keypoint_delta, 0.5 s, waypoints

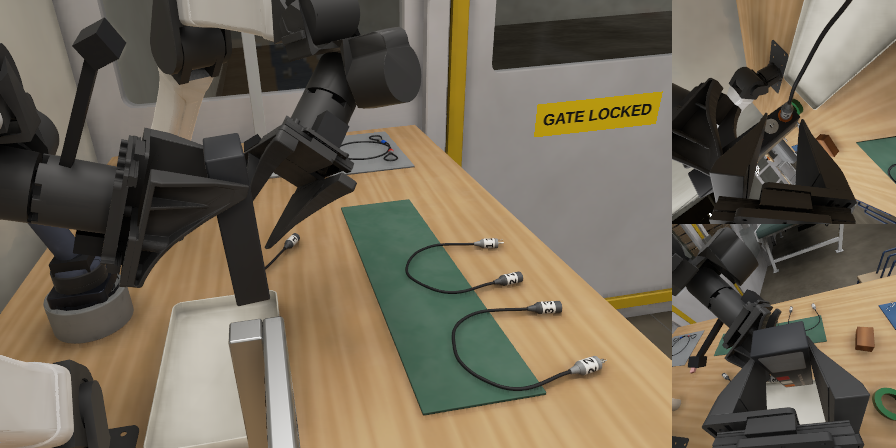R -102 158 423, 88 37 29, 27 12 -96, 55. L -101 243 483, -41 61 -68, 74 66 14, 42. Camera 1255, -3 45 89, 100 6 0

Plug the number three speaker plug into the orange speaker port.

R529518504485565459431590469 L521480587540514511547518481
